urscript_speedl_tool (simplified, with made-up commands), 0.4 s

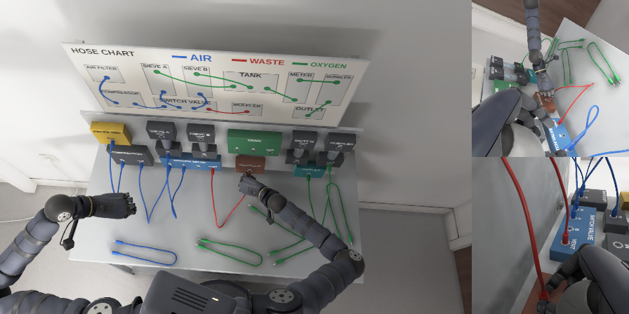R 45 1344 524, 2 60 80, -100 -1 4, 2, tips 15 33 124, 16 55 125, 7 45 63, -10 43 56, -22 42 51. L -356 1070 318, 5 91 42, -99 0 12, 19, tips 16 -23 125, 15 -71 126, 6 -44 74, -10 -40 66, -22 -39 60. Base. Camera 1442, 0 91 42, 100 1 0

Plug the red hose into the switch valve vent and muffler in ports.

right: speedl(in_tool([-0.006, -0.006, 0.008, 0.00, 0.00, 0.00]), a=5)
right: rq_move(255)
right: set_thumb([0.000, 0.000, 0.000])
right: set_index([0.000, 0.000, 0.000])
right: set_middle([0.000, 0.000, 0.000])
right: set_ring([0.000, 0.000, 0.000])
right: set_little([0.000, 0.000, 0.000])
left: speedl(in_tool([0.000, 0.000, 0.000, 0.00, 0.00, 0.00]), a=5)
left: rq_move(205)
left: set_thumb([0.000, 0.000, 0.000])
left: set_index([0.000, 0.000, 0.000])
left: set_middle([0.000, 0.000, 0.000])
left: set_ring([0.000, 0.000, 0.000])
left: set_little([0.000, 0.000, 0.000])
set_base([0.000, 0.000, 0.000])
